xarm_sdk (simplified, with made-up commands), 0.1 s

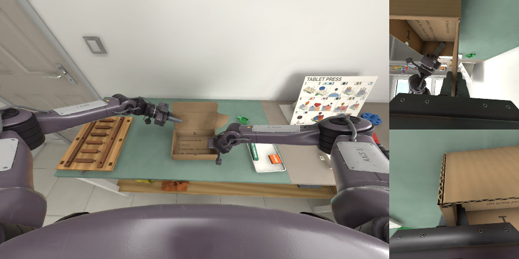R 506 -120 24, 51 0 -86, 0 100 0, 9. L 562 79 173, 1 -88 -47, 100 -2 5, 8. Base. Head 0 54. Camera 126 1 695, 58 0 -81, 0 -100 0
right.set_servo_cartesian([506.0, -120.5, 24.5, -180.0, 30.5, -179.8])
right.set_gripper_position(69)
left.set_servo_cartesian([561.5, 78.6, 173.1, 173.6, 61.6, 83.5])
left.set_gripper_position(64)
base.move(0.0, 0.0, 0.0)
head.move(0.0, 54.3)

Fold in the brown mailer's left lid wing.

right.set_servo_cartesian([506.1, -121.9, 22.6, -180.0, 31.0, -180.3])
right.set_gripper_position(247)
left.set_servo_cartesian([564.0, 80.2, 170.0, 173.1, 61.6, 83.3])
left.set_gripper_position(3)
base.move(0.0, -0.2, 0.0)
